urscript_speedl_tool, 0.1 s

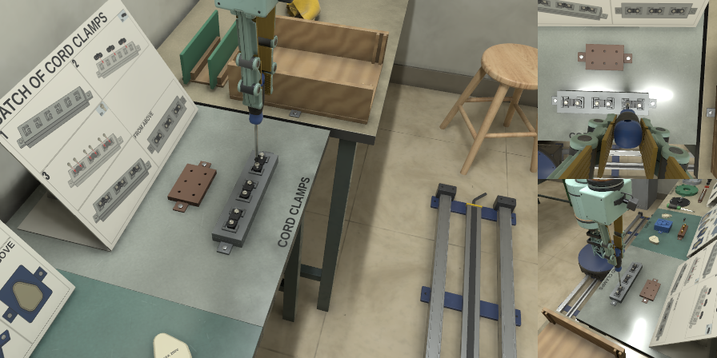R -18 504 714, 0 100 0, 40 0 92, 32. Camera 726, 0 71 70, 100 0 0

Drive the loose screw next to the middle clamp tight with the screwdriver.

speedl(in_tool([-0.001, 0.010, -0.005, 0.01, 0.00, -1.54]), a=5)
rq_move(255)
